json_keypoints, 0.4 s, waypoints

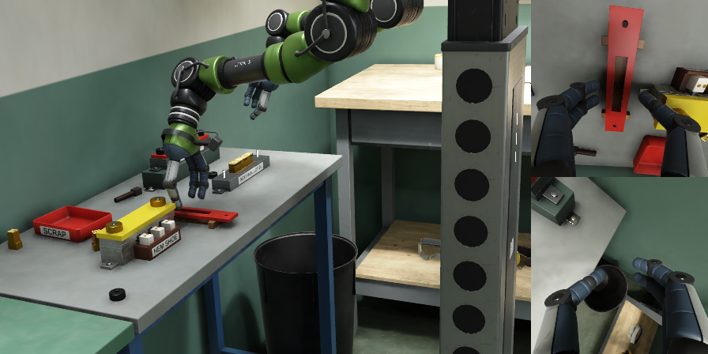R 542 -297 111, 56 -9 -82, 50 -75 43, 37, tips 0 -28 145, 12 27 147, -12 26 146. L 421 255 52, 0 0 -100, 0 100 0, 54, tips 0 36 145, 12 -35 147, -12 -35 147. Base. Camera -350 1433 519, 43 -85 -30, -90 -43 -6
{"right": {"points": [474.8, -285.8, 209.1, 528.3, -275.2, 98.5, 556.7, -318.1, 122.7], "thumb": [0.0, -27.8, 145.4], "index": [11.5, 26.5, 146.7], "middle": [-11.5, 26.0, 146.4]}, "left": {"points": [420.5, 255.0, 172.5, 420.8, 291.6, 52.4, 420.5, 217.7, 52.6], "thumb": [0.0, 35.9, 145.3], "index": [11.5, -35.3, 146.9], "middle": [-11.5, -35.0, 146.8]}, "base": [0.0, 0.0, 0.000]}

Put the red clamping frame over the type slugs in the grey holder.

{"right": {"points": [475.2, -285.8, 209.1, 528.6, -275.1, 98.4, 557.1, -318.1, 122.7], "thumb": [0.0, -28.3, 145.5], "index": [11.5, 26.6, 146.7], "middle": [-11.5, 25.8, 146.4]}, "left": {"points": [421.7, 252.7, 146.5, 421.6, 281.1, 26.5, 421.3, 224.5, 26.4], "thumb": [0.0, 28.4, 145.3], "index": [11.5, -28.2, 146.9], "middle": [-11.5, -27.9, 146.8]}, "base": [0.1, -0.4, 0.000]}
